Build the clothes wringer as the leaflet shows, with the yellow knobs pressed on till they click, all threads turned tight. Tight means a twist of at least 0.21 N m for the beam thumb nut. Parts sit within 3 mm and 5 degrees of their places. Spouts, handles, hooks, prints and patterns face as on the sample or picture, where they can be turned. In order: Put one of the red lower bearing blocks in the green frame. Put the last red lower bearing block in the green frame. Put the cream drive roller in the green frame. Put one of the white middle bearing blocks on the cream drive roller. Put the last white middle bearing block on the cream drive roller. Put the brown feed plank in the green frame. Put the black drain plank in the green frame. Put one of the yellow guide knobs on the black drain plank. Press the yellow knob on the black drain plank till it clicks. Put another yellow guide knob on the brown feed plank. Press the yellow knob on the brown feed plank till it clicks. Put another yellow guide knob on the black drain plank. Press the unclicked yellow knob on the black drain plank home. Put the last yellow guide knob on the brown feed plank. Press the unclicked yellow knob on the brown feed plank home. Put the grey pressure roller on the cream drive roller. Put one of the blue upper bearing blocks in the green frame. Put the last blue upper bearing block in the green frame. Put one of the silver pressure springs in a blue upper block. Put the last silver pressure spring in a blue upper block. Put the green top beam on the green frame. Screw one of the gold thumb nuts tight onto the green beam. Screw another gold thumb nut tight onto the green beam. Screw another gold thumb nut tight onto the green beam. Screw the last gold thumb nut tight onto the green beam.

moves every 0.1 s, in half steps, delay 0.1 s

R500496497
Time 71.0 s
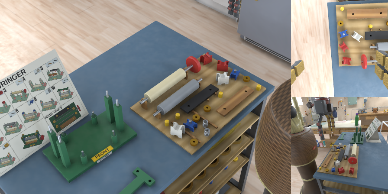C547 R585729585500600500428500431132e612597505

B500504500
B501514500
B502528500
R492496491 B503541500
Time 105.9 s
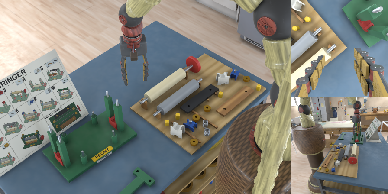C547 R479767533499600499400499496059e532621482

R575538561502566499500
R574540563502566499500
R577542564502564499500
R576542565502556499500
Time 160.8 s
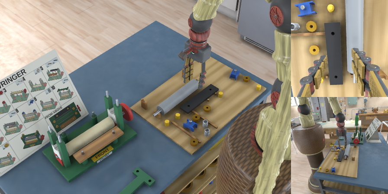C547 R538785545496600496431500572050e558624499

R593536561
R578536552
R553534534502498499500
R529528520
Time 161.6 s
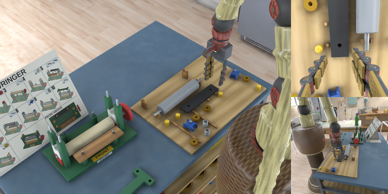C547 R558797560497600496430501572050e571636513

hold
hold
hold
R496496495
hold
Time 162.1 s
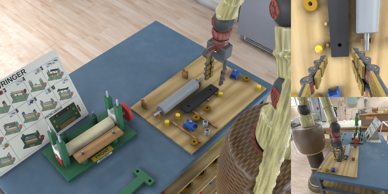C547 R558797560497600496430500572050e571636513

R499496496
hold
hold
R500514497
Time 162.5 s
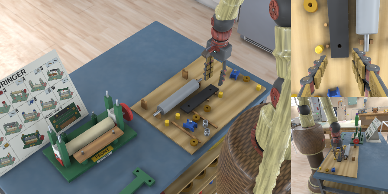C547 R558797560497600496430500572050e571636513

R500530497501500502500
R500538497
R502536499
R500528497
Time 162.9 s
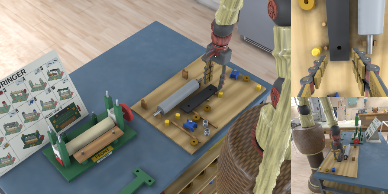C547 R558803560496600497430500572050e571640515

R500518497
R500506497
hold
hold
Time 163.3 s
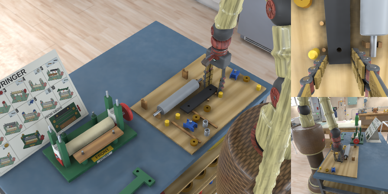C547 R558807560496600497430500572050e570644518

hold
R500498497500500500484
hold
R499496498
hold
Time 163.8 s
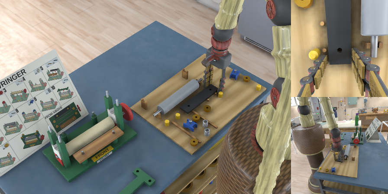C547 R558808560496600497430500572050e570644518

hold
hold
hold
hold
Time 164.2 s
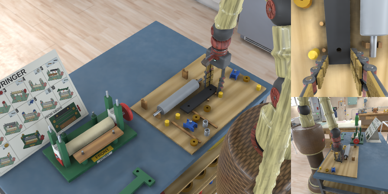C547 R558807560496600497430500572043e570644518

hold
hold
R503496497
R511494507
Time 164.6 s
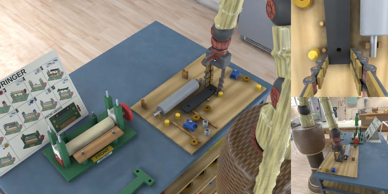C547 R558807560496600497430500572043e570644518

R520490515
R530490527502500499500
R538494534
R540496537505500496500
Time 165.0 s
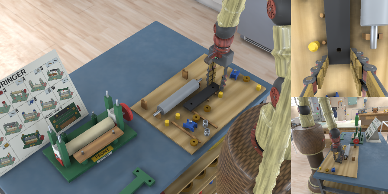C547 R562807563497600497430500572043e573644519

R538496534506500495500
R529498523
R520500515503500497500
R511500507
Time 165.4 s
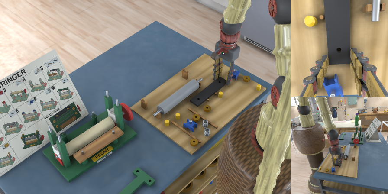C547 R570807571499600500430499572043e577646521

hold
hold
hold
hold
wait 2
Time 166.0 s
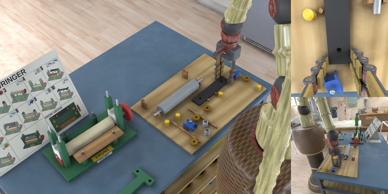C547 R571807572500600500430499572043e578646521

hold
R500496497501500502515
hold
R499496496500500500500
R499496496
hold
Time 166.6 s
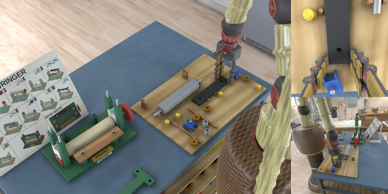C547 R571807572499600501430499572046e578646521

hold
hold
hold
R495496491
R482494478
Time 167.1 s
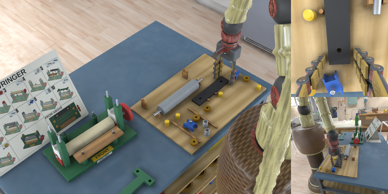C547 R571807572499600501430499572058e577646521

R469494468
R463494460
R463498460
R471498470
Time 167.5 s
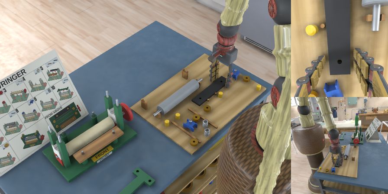C547 R565807566499600501430499572058e574644519

R484498480
R494498489500500500500
hold
hold
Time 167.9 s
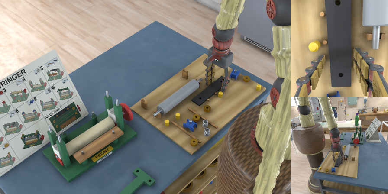C547 R561807562500600501430499572058e571643517

hold
R500496497500500500476
hold
hold
hold
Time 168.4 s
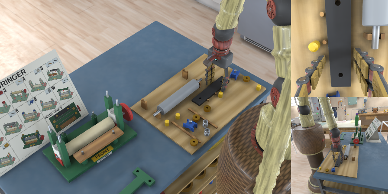C547 R561807562500600501430499572057e571643517

hold
hold
hold
hold
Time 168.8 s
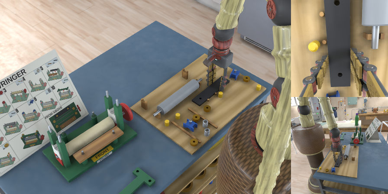C547 R561807562500600501430499572043e571643517

hold
hold
R500490497
R500478497
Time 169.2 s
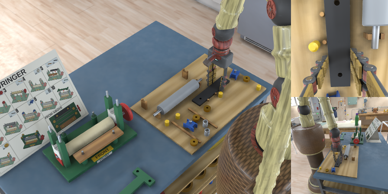C547 R561807562500600501430499572043e571643517

R499454498
R499428498
R496404495
R492386493
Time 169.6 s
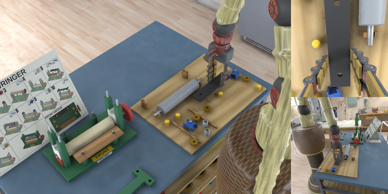C547 R561799562500600501430499572043e572637513

R469386487
R435404473
R405432461499502498500
R387454455
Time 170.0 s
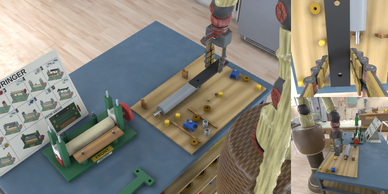C547 R555777559500600502430499572043e570621501

R381468452
R381470452498502501500
R383472450
R382470449
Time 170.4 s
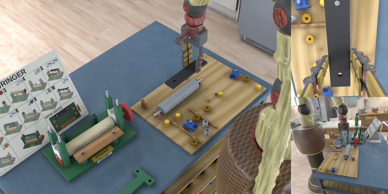C547 R530769550501600501431500573043e558617492

R380472450498502504500
R381472452
R381472452498502501500
R381472452498502501500
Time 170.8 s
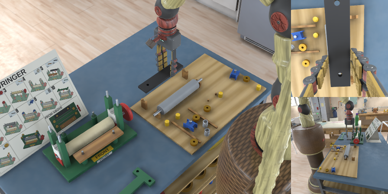C547 R505764539501600501432500573043e547615485

R381474452498502501500
R383472453500502503500
R383472453500502503500
R384472452
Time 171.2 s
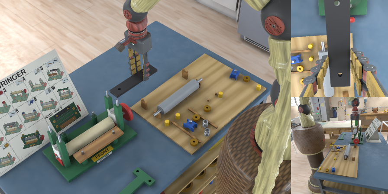C547 R476758528501600501433500574043e533617477

R385472454497502503500
R384472455
R384472455500502503500
R383476453
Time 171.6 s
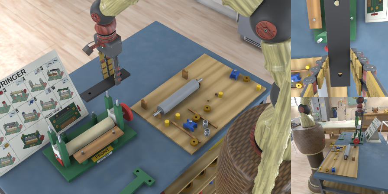C547 R454753519501600500434501575043e524620474

R395502456500502503500
R413542462
R444584476
R477610490
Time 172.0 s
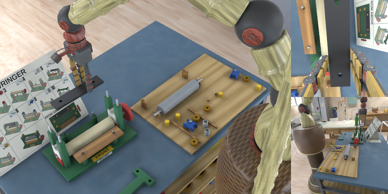C547 R431755510501600500435500576043e511629470

R503616500
R510604502
R507580502
R507558499
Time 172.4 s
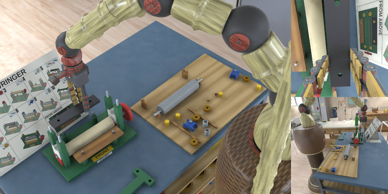C547 R427778509500600500435500576043e503644473

R506532501
hold
R504498502500500500500
hold
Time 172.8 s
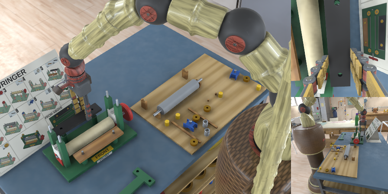C547 R427787509500600500435500576043e501649474

hold
R504500502
R505502503
R505502503500498500500
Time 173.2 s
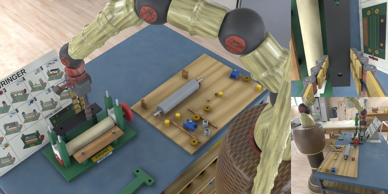C547 R428787509500600500435500576043e500649474

R504502502
R503502500
R502502499
R502504499
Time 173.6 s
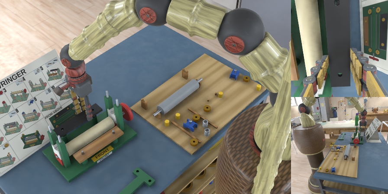C547 R428789510500600500434500575043e500651475

R504504499
hold
hold
R503496500
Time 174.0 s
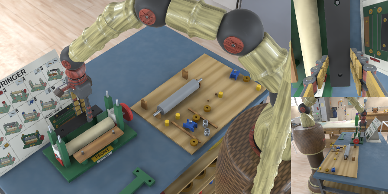C547 R428790509500600500434500575043e500651475

hold
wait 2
R506494501
hold
hold
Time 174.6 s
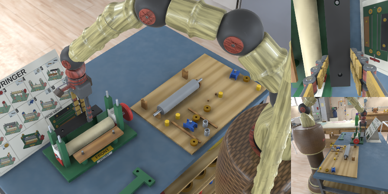C547 R428790510500600500434500575043e500651475

R506496501
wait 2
R504508499
R504520499
R504524499
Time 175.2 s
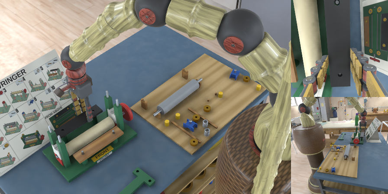C547 R428792509500600500434500575043e499653475

R504516499
R504506499
hold
hold
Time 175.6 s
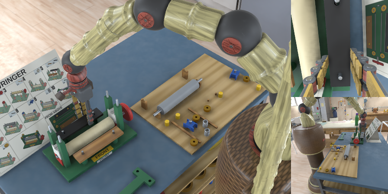C547 R428795509500600500434500575043e499654475

R504500499500500500510
R504500499500500500507
hold
hold
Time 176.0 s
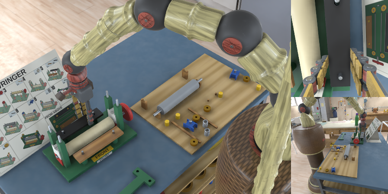C547 R428795509500600500434500576044e499654475

hold
R502494499
R502486499
R503472500
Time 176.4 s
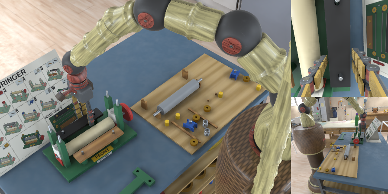C547 R428795509500600500434500575050e499654475

R503450500
R503428500
R503404500
R503384500
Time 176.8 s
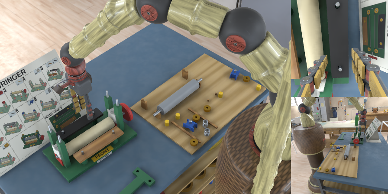C547 R428784509500600500434500575050e501648474

R503372500
R506370501
R532392508
R571430518
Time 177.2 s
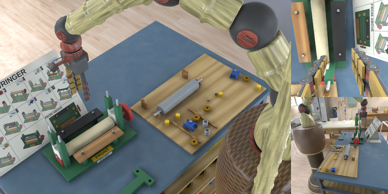C547 R429758509499600501434499575050e508633471

R604474527
R618506531
R620524531
R620530531
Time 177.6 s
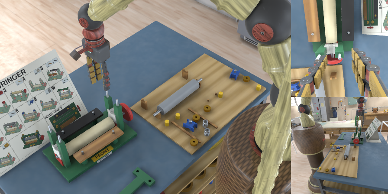C547 R450755515499600500434499575050e521622471

R619528530500498497500
R621528529
R622528530500498500500
R622528530
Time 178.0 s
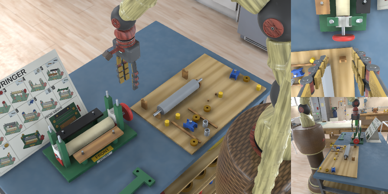C547 R475761522500600500434500575050e532617475

R620526531
R620528531
R619528530500498497500
R619528530
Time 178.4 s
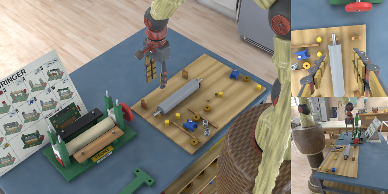C547 R501768529499600500433500575050e543616481

R620528531
R620530531
R620528531
R620528531502498499500
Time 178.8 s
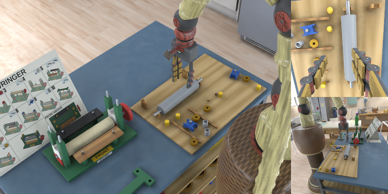C547 R526775535499600500433500574050e553616487

R619528530
R619528530
R619528530
R619528533
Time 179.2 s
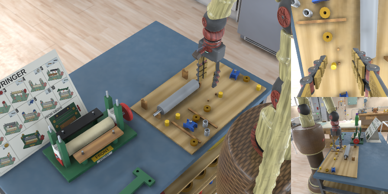C547 R551781542499600500432499573050e566619495

R619530530500498497500
R619530530
R618528531
R618528531
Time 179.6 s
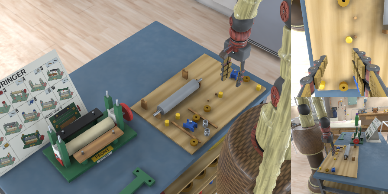C547 R580789550499600499432500573050e583626505

R612526528
R603524525
R583518520
R561512515
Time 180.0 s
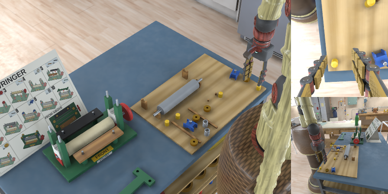C547 R599794555499600499432500573050e594631509

R534506511
R513502503502498499500
hold
hold
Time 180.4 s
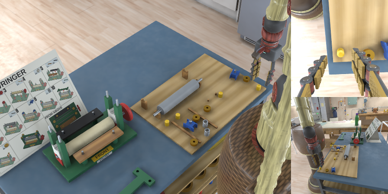C547 R606796557499600500431500572050e600633511

hold
hold
hold
R497496497
hold
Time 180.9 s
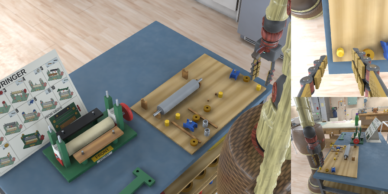C547 R606796557500600500431500572050e599633510

hold
hold
R500512497500500500482
R500530497
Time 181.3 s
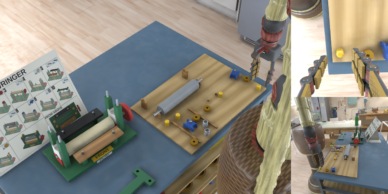C547 R605796557500600500431500572050e599633510

R500540497
R500536497
R500528497
R499518496
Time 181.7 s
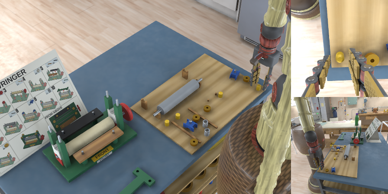C547 R605805557500600500431500572033e600639514

R499506496
hold
hold
R500496497500500500477
hold
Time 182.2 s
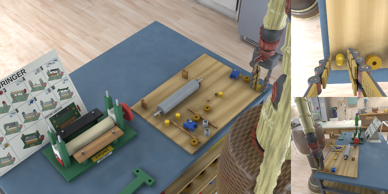C547 R605806557500600500431500572032e600641515

hold
hold
hold
hold
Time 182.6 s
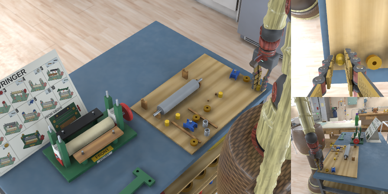C547 R605807557500600500431500572016e600641515

hold
hold
hold
hold
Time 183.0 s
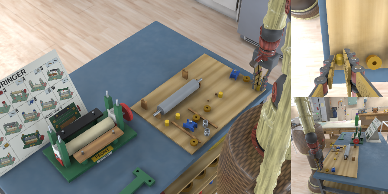C547 R605806557500600500431500572016e600641515

R499490498
R499476498
R492456496
R478436489
